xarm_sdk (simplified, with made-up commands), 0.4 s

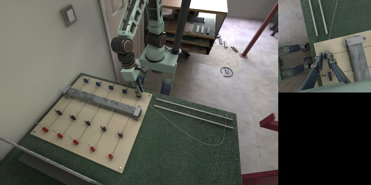R 432 27 60, -1 26 -97, 100 4 0, 16. Base. Camera 873 201 644, -58 -23 -78, -35 94 -2
arm.set_servo_cartesian([431.8, 26.9, 60.1, 179.9, -14.9, 92.3])
arm.set_gripper_position(96)
base.move(0.0, 0.0, 0.0)

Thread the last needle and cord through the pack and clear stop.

arm.set_servo_cartesian([433.1, 103.3, 63.2, 178.4, -12.4, 107.1])
base.move(0.0, 0.1, 0.0)
